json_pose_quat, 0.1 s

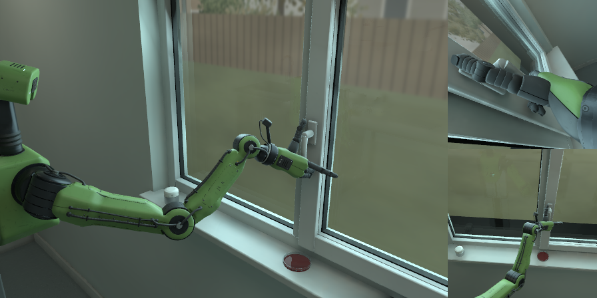R 726 -536 340, 95 3 -30, -6 -96 -27, 68, tips 122 6 40, 26 143 97, 5 35 81, -11 38 81. Camera -258 -1172 811, 65 67 -35, 72 -70 -1
{"arm": {"position": [0.726, -0.536, 0.340], "rotation": [0.095, -0.801, 0.104, -0.582], "gripper": 0.068, "thumb": [0.122, 0.006, 0.040], "index": [0.026, 0.143, 0.097], "middle": [0.005, 0.035, 0.081], "ring": [-0.011, 0.038, 0.081]}}

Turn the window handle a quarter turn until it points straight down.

{"arm": {"position": [0.727, -0.533, 0.337], "rotation": [0.099, -0.801, 0.105, -0.581], "gripper": 0.067, "middle": [0.005, 0.034, 0.085], "ring": [-0.014, 0.030, 0.080]}}
